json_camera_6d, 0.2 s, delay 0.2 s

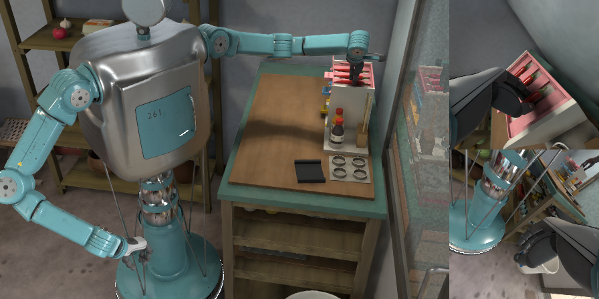R -272 358 1447, 3 81 59, 70 -44 56, 19, tips 15 30 124, 24 64 125, 6 64 126. L 490 -261 1753, 3 81 59, -16 59 -79, 13, tips 16 -32 124, 24 -59 126, 6 -60 125. Base. Camera 1836, -3 -81 -59
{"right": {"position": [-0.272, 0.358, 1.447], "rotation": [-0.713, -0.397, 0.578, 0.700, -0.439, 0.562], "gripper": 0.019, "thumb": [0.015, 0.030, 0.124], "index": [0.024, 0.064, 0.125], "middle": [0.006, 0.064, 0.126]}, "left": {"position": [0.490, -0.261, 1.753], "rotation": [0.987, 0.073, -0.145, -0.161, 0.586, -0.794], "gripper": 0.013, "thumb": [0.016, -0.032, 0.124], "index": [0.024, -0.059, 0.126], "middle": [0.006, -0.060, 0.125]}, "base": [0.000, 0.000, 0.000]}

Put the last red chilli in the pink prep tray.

{"right": {"position": [-0.272, 0.358, 1.447], "rotation": [-0.713, -0.397, 0.578, 0.700, -0.439, 0.562], "gripper": 0.019, "thumb": [0.015, 0.030, 0.124], "index": [0.024, 0.064, 0.125], "middle": [0.006, 0.064, 0.126]}, "left": {"position": [0.491, -0.259, 1.754], "rotation": [0.987, 0.073, -0.144, -0.159, 0.587, -0.794], "gripper": 0.015, "thumb": [0.015, -0.031, 0.124], "index": [0.024, -0.061, 0.126], "middle": [0.006, -0.061, 0.125]}, "base": [0.000, 0.000, 0.000]}
